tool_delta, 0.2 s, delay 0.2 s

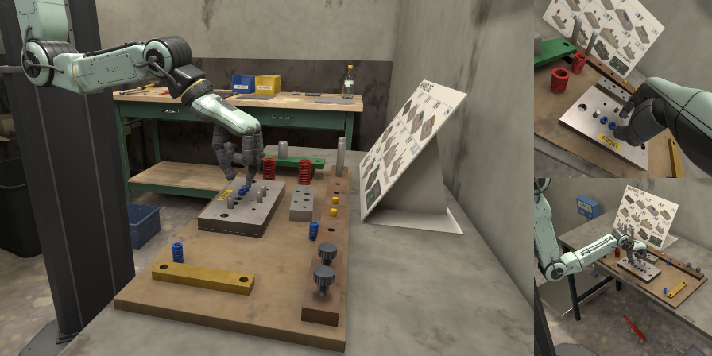R -52 228 688, 4 100 -2, 97 -5 -23, 9, tips 19 36 148, 21 77 150, 8 51 87, -13 48 79. Base. Camera 321, 0 33 94, 100 -2 0

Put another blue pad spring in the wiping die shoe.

R399488505499500500502t500498500i499501500m500501502r500500501 B500500500
